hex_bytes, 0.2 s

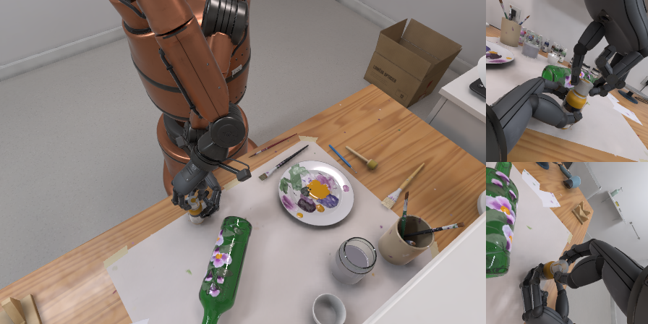R -113 642 345, 0 100 1, -84 0 -54, 18, tips 12 24 104, 20 55 105, 6 54 105, -8 37 47. L -112 691 346, -45 26 -86, -89 0 46, 28, tips 13 -19 104, 20 -60 105, 6 -60 105, -8 -36 47. Camera 1490, 0 82 58, 100 0 0

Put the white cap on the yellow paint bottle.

800800800800800800F577E47AD81A7FE831810801810808800800800800800800800800800D54800800800800800800800800800800800800
